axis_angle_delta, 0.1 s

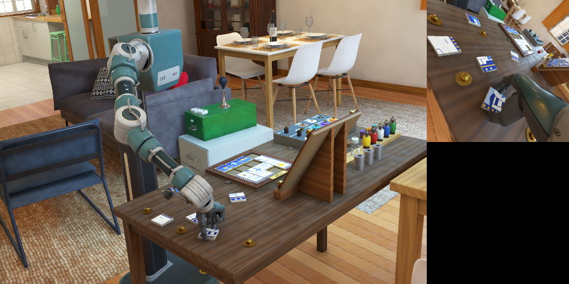R 510 -337 794, 0 0 -100, -29 96 0, 50, tips 15 15 124, 24 81 125, 7 81 125, -10 40 61, -21 40 55. Base. Camera 1354 -1438 1605, -55 76 -34, 82 56 -7

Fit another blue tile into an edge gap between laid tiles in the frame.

position: -0.2 0.5 2.0; rotation: -0.15 -0.49 -0.86 0.2; gripper: 3.5; thumb: 0.1 1.5 -0.2; index: -0.1 -0.7 0.0; middle: 0.0 -0.7 -0.1; ring: 0.0 0.1 -0.3; little: 0.0 0.0 -0.1
base: 0.0 0.0 0.0
